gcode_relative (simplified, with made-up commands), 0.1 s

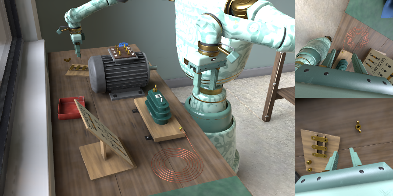R 506 -556 67, -1 -1 -100, -15 -99 1, 36. L 384 400 257, 0 0 -100, 100 1 0, 52. Base. Camera 970 1073 716, -43 -76 -49, -87 49 0

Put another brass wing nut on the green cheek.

M100 (base) -3.8 -10.2 0.7
